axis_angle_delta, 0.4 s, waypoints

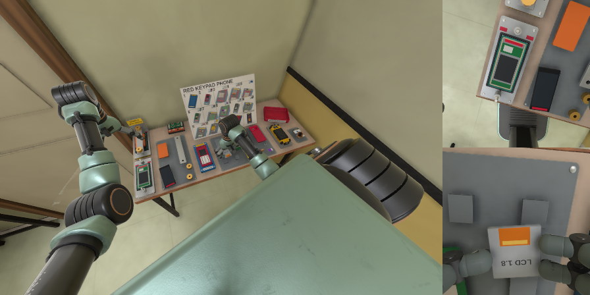R 457 -319 35, 0 2 -100, 13 99 2, 36, tips 0 -27 130, 12 25 131, -12 25 131. L 626 88 244, 0 0 -100, 0 -100 0, 126, tips 0 75 145, 12 -74 147, -12 -74 147. Base. Head -35 55. Camera 113 -42 735, 46 -32 -82, -57 -82 0

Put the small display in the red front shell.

right position: 7.1 7.6 0.4; rotation: -0.02 -0.03 -1.00 5.7; gripper: 2.1; thumb: 0.0 0.4 -0.2; index: 0.0 -0.3 -0.1; middle: 0.0 -0.3 -0.1
left position: 0.0 0.0 0.0; rotation: -0.87 -0.49 -0.04 0.1
base: 0.0 0.0 0.0
head: 0.1 -0.1
